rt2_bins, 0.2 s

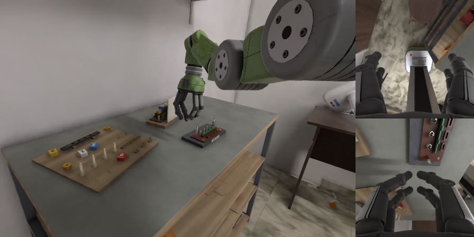R 249 -548 106, 6 17 -98, -91 42 1, 8, tips 18 -12 147, 18 12 146, -18 12 147, -18 -12 147. L 452 79 190, 0 0 -100, 0 -100 0, 126, tips 18 74 147, 18 -74 147, -18 -74 147, -18 74 147. Base. Camera 190 102 357, 13 -92 -37, -99 -16 6

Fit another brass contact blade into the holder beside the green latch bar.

0 166 152 127 122 129 138 240 128 128 128 128 128 128 128 128 128 128 128 128 128 128 128 128 128 128 0 128 128 128 128 128 128 128 128 128 128 128 128 128 128 128
